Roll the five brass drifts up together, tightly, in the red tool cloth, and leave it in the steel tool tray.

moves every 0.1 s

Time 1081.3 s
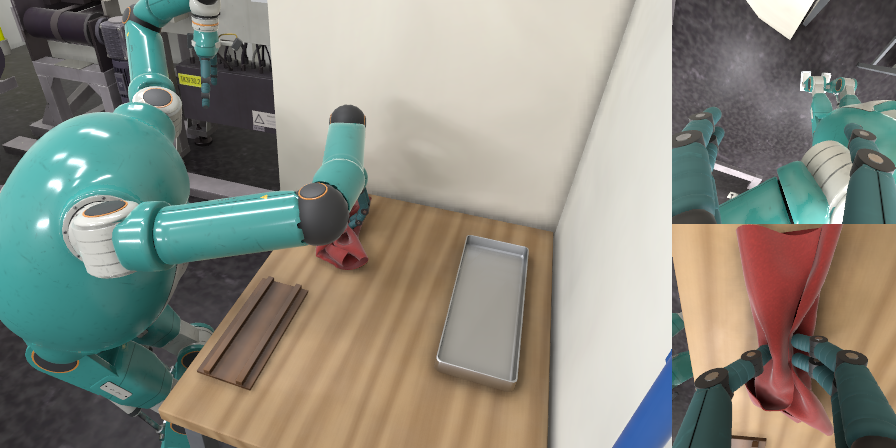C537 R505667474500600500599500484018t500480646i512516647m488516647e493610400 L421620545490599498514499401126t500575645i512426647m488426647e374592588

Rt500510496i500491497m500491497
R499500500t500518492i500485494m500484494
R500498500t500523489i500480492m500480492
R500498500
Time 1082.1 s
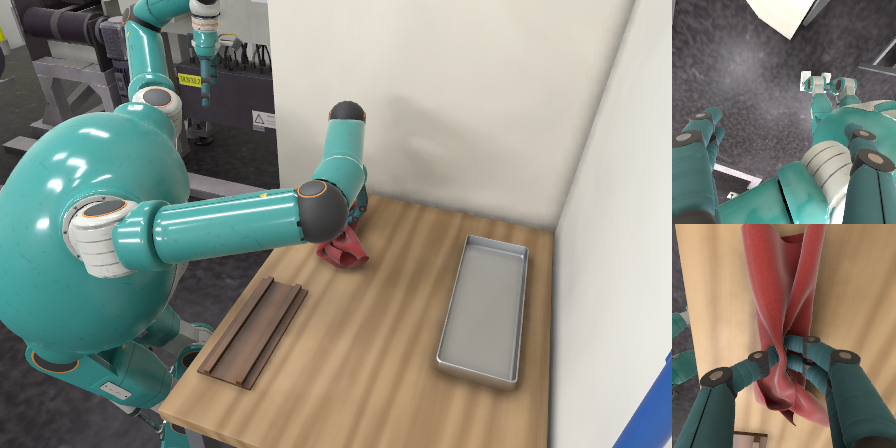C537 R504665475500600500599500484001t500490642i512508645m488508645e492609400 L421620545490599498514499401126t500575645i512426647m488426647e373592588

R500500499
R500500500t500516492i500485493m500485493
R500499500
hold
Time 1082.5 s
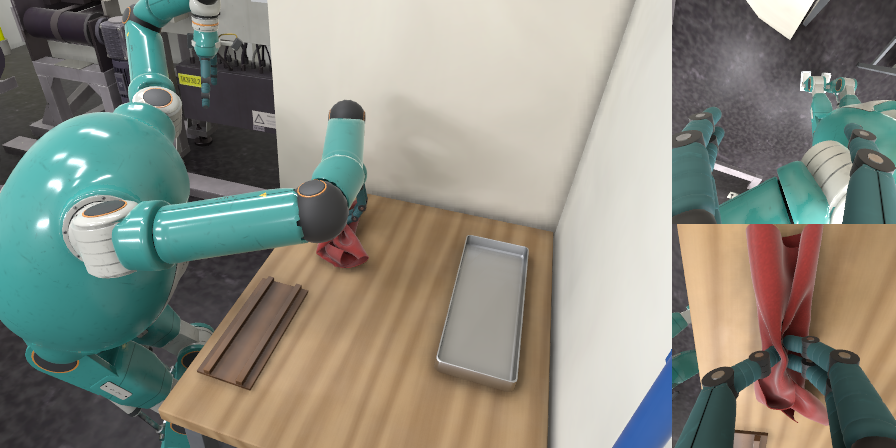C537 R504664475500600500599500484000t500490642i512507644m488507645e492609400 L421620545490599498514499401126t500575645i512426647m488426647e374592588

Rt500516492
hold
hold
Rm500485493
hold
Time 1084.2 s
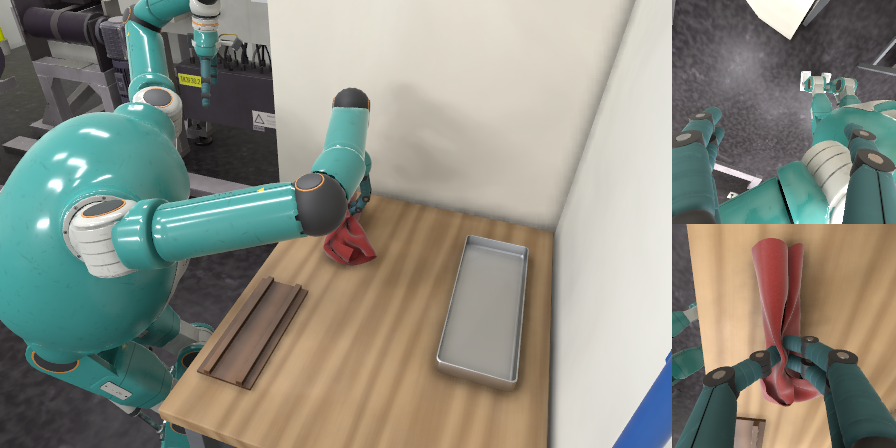C537 R506658474500600500599500484000t500491643i512507645m488506645e492606401 L421620545490599498514499401126t500575645i512426647m488426647e374592588

R501494500
hold
Ri500484492
hold
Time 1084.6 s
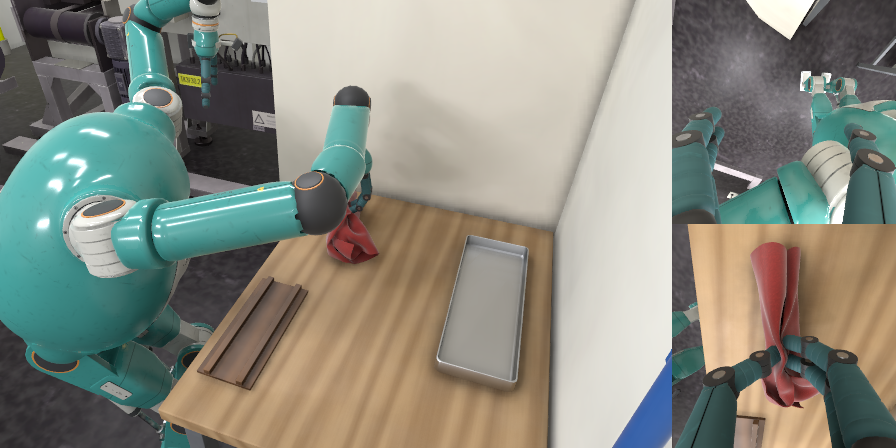C537 R507657474500600500599500484000t500491643i512506645m488506645e492605401 L421620545490599498514499401126t500575645i512426647m488426647e374592588

hold
hold
hold
hold
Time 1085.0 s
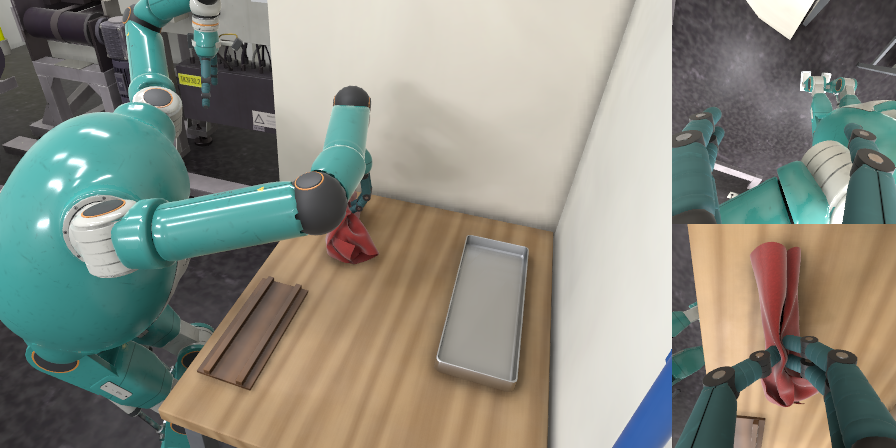C537 R507657474500600500599500484000t500491643i512506645m488506645e492605401 L421620545490599498514499401126t500575645i512426647m488426647e374592588

hold
hold
hold
hold
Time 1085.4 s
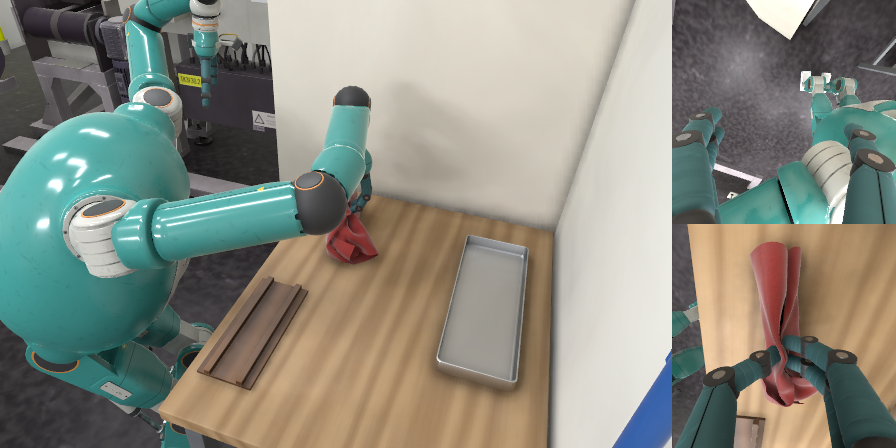C537 R507657474500600500599500484000t500491643i512506645m488506645e492605401 L421620545490599498514499401126t500575645i512426647m488426647e374592588

hold
R502490497
R505483495
R509477492
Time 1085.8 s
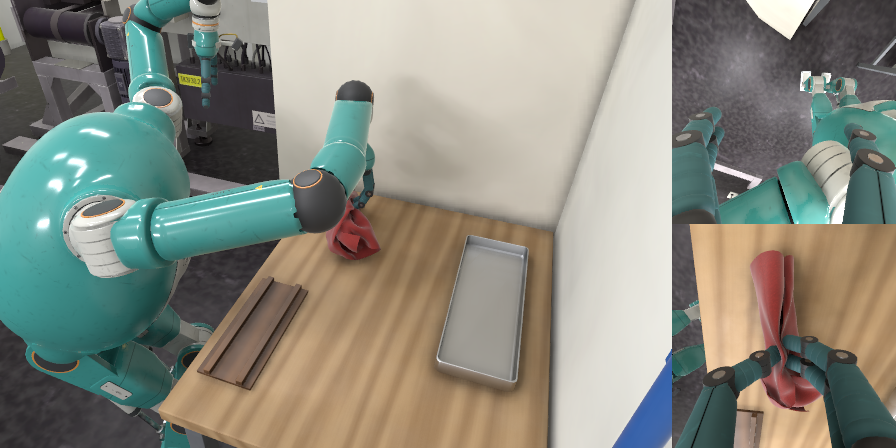C537 R508653473500600500599500484000t500491643i512507646m488506645e491604400 L421620545490599498514499401126t500575645i512426647m488426647e374592588

R512475488
R517476482500501499500
R523482477500503497500
R527489472499504496500t500518491
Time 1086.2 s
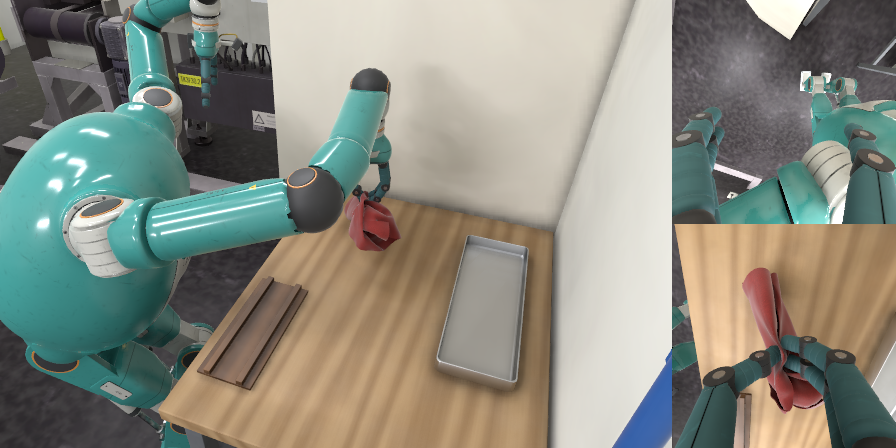C537 R516646466502600500598498482000t500490643i512505645m488506645e490600396 L421620545490599498514499401126t500575645i512426647m488426647e373592588

R530493469499504496500m500485493
R531497468499504497500i500486493
R531500469499504496500
R531500469499503496500m500484493e497497486
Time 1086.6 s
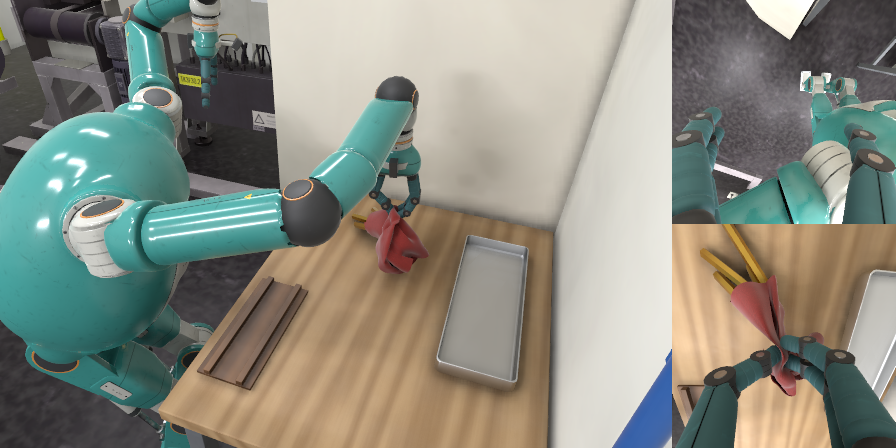C537 R531644450508600498597491476000t500491643i512504645m488506645e489601388 L421620545490599498514499401126t500575645i512426647m488426647e373592588

R531499468499503496500m500484492
R531498468499504495500t500518490
R531500468498504496500
R531499468498504496500
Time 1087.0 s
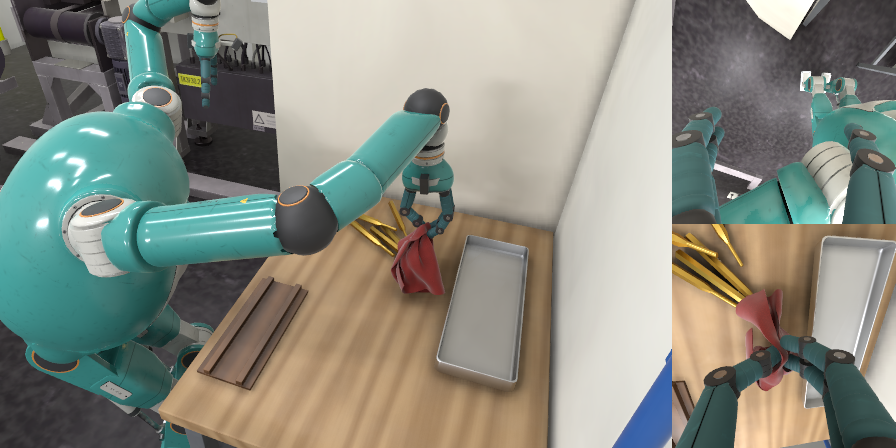C537 R545644435514599495594485471000t500491643i512504645m488505645e488600383 L421620545490599498514499401126t500575645i512426647m488426647e373592588

R530500469499504496500
R530502472499504496500
R529506476499503497500
R525512482499502498500
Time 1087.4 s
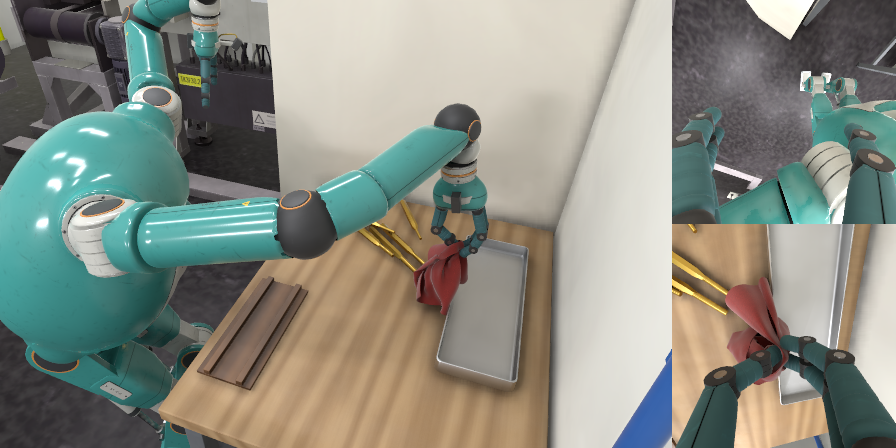C537 R558646424518598493592481466000t500491643i512504645m488505645e489602383 L421620545490599498514499401126t500575645i512426647m488426647e373592588

R522514487
R517513492500500499500
R512510495
R506506497
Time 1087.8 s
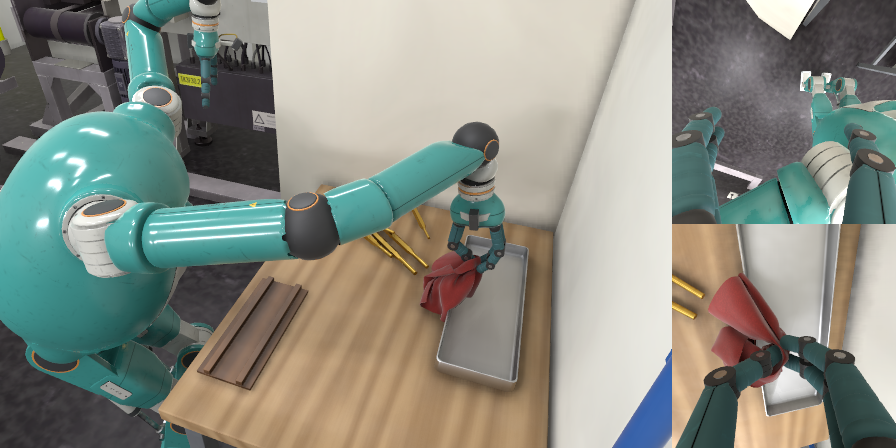C537 R565651420519598493592480466000t500491643i512504645m488505645e490605386 L421620545490599498514499401126t500575645i512426647m488426647e373592588

hold
R500500501500500499500
hold
hold
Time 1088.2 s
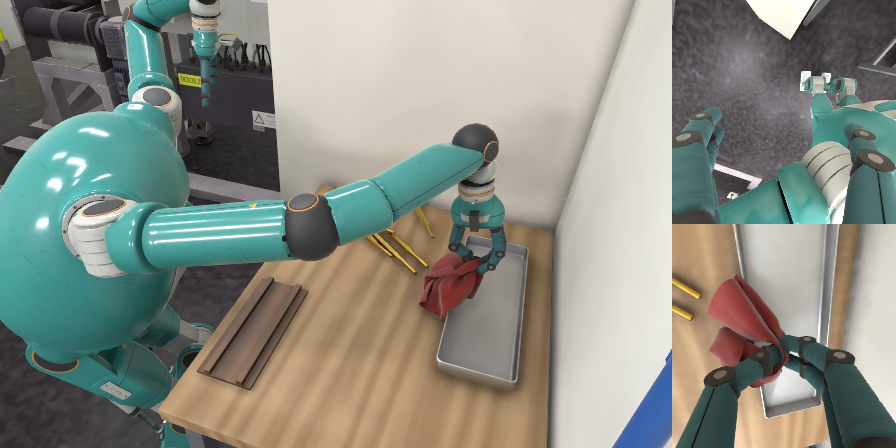C537 R565651420520598493592479466000t500491643i512504645m488505645e490605386 L421620545490599498514499401126t500575645i512426647m488426647e373592588

hold
hold
R498489499
R497477499
